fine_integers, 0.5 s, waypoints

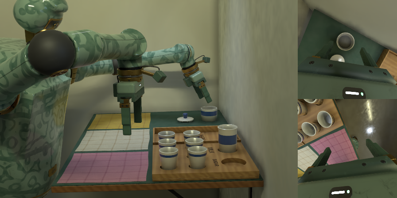R 457 -105 167, 0 0 -100, 0 -100 0, 110. L 596 559 100, 39 17 -90, 42 -91 1, 85. Base. Camera 734 -1165 467, -21 96 -21, 98 20 -4
45699,-10540,16748,31415,3,-23,11000,59635,55883,10029,-29120,-6444,-6586,8453,0,0,0

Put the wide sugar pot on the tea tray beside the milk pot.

45701,-10562,16743,31413,4,-14,11000,59562,56506,9918,-29004,-6511,-6609,8453,1,0,0
